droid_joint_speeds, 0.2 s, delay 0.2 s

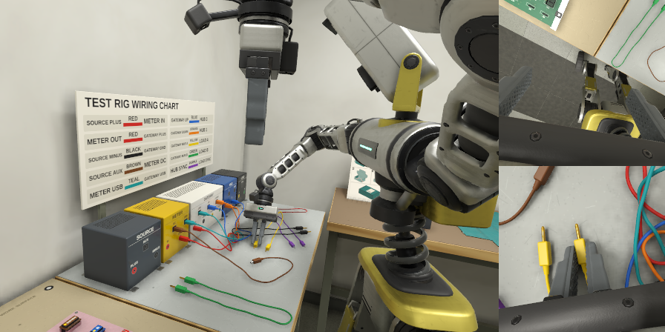R joints 73 78 -110 113 100 -38 -59, 336 -262 15, 9 49 -87, 99 -17 0, 11. L joints 139 54 -101 106 -54 109 -125, 344 242 423, 0 0 -100, 0 -100 0, 110. Torso joints 481. Base. Camera 329 635 453, 5 -98 -20, -100 -7 6

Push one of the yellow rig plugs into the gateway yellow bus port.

[0.20, 0.21, 0.17, 0.25, 0.01, -0.34, 0.15, 1.00, 0.00, 0.00, 0.00, 0.00, 0.00, 0.00, 0.00, 0.00, 0.000, 0.000, 0.000, 0.00]
